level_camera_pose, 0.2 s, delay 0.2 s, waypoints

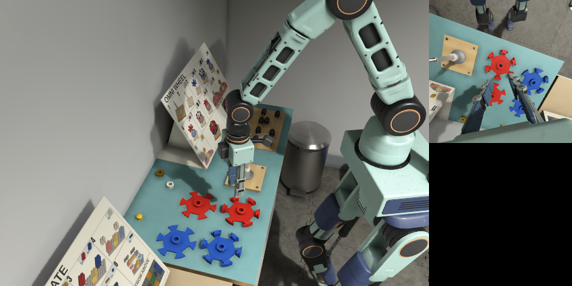R 64 871 839, 0 100 0, 31 0 -95, 42. Base. Camera 996, 0 65 76, 100 0 0
R516718460500600500531500405042 B500500500

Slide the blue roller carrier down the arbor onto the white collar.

R507734430500600500501500400041
